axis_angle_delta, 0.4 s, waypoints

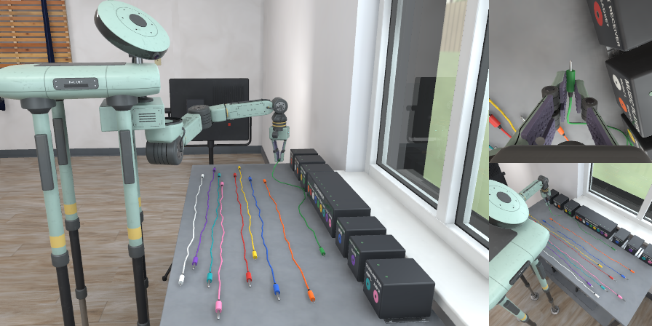R 765 306 78, 3 0 -100, 83 -56 3, 10. Base. Camera 155 -1431 597, 24 93 -29, 97 -25 0

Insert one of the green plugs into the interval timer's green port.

position: -3.0 -9.6 0.4; rotation: 0.01 0.03 -1.00 29.0; gripper: 0.0
base: 0.0 0.0 0.0
